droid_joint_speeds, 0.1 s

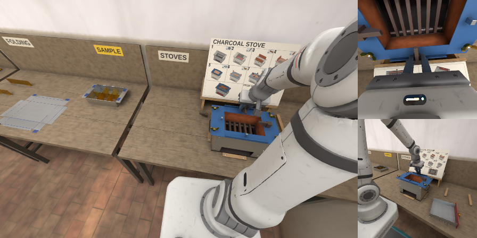R joints 18 3 128 10 29 -20, 481 -116 193, 35 -3 -94, 9 100 0, 19. Torso joints 469. Base. Camera -1 158 674, 62 6 -78, 10 -100 0

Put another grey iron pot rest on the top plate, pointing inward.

[0.00, 0.04, 0.05, 0.03, -0.09, -0.03, 1.00, 0.000, 0.000, 0.000, 0.00]
